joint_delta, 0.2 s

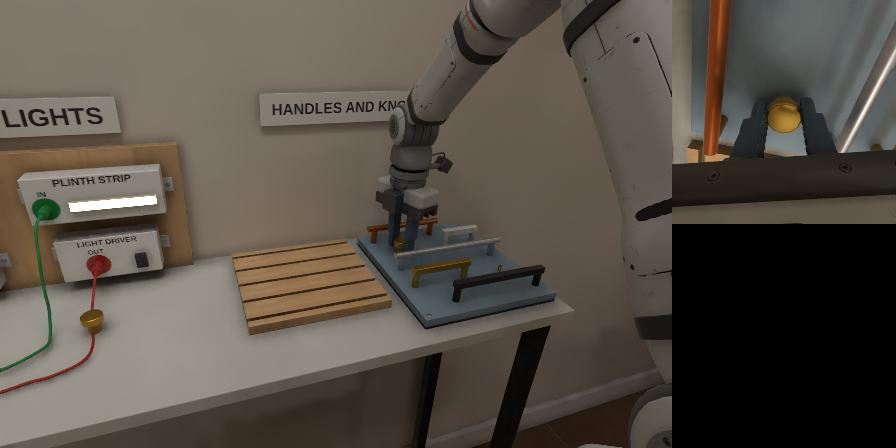R joints 22 34 99 0 48 -114, 569 -210 41, 0 0 -100, -100 -2 0, 28. Torso joints 464. Camera 96 317 412, 71 -55 -43, -60 -80 3

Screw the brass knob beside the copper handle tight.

R500499500500501783492
